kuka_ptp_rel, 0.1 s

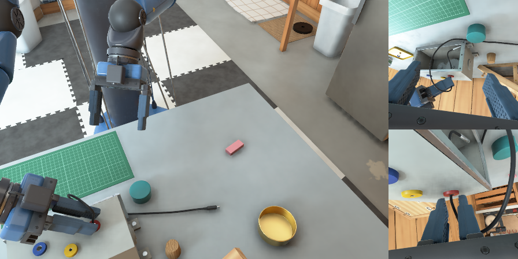R joints 34 29 52 54 -85 -98, 606 -349 126, 44 68 -59, -84 54 0, 18. L joints -51 8 93 -6 -54 9, 450 -211 157, 52 -50 -69, 70 72 0, 94. Torso joints 722. Camera 900 -333 616, -54 39 -74, 59 81 -1

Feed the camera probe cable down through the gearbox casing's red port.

R: PTP_REL {A1 1.31, A2 0.04, A3 0.45, A4 -0.18, A5 -1.33, A6 -0.36}
